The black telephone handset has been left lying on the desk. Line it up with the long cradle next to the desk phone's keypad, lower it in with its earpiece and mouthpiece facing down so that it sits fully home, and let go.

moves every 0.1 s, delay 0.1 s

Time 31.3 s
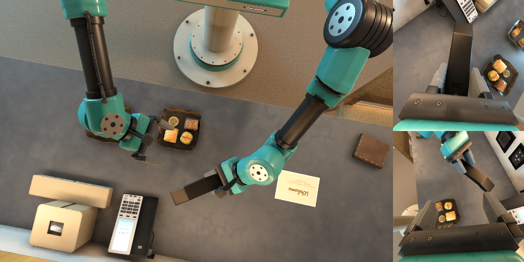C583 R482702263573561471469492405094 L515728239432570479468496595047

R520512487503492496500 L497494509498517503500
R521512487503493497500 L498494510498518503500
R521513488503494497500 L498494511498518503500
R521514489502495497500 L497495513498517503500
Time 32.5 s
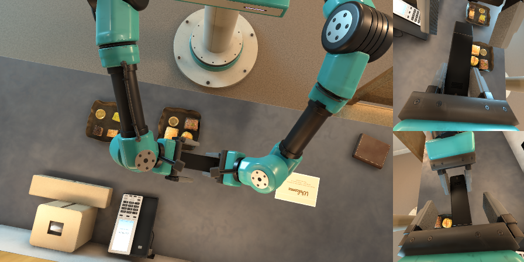C583 R500713254581557486483500402094 L512724252426566514518499598047

hold
hold
R505509499500501499486
R509517499501501499471
R509520499501500499500
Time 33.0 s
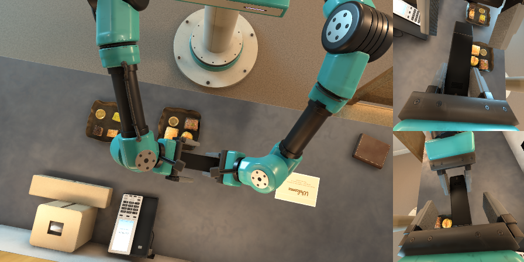C583 R502716253581557485482500402085 L512724252426566514517499598047

R505515499500500499477
R503511499
R501505500
R500502500
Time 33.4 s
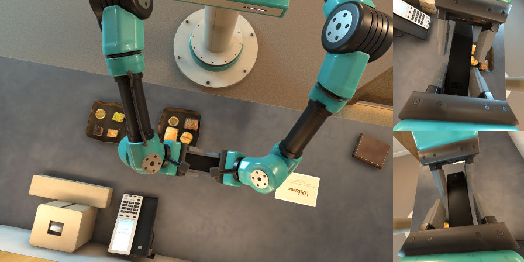C583 R504721253582556486482501402058 L512724252426566514517499598047

hold
R500500500500500500476
hold
hold
